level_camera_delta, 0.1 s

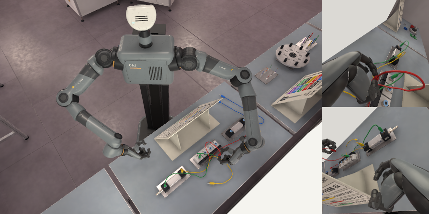R -125 1168 477, 67 27 69, 36 69 -63, 12, tips 17 27 108, 26 66 109, 6 44 75, -13 40 66. L 286 1197 426, -74 56 38, 23 -31 92, 0, tips 16 -34 107, 25 -56 109, 6 -45 63, -14 -43 56. Base. Camera 1314, -3 84 54, 100 4 0

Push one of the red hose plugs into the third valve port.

R500500500500500500501t500500500i500500500m500500500r500500500 L476510509496507511500t505484492i499516488m500500500r500500500 B500500500
